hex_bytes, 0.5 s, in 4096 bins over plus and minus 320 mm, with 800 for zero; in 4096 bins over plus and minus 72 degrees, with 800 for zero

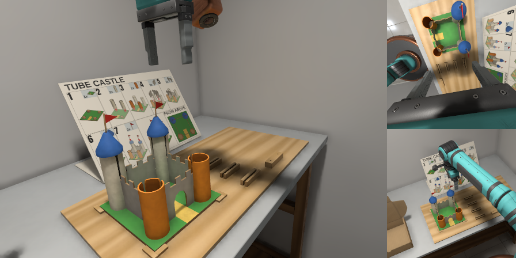R -50 3 465, 0 100 0, -75 0 67, 90. Camera 313, -2 32 95, 100 7 0

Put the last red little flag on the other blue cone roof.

7FD7FA7F88008008002F1
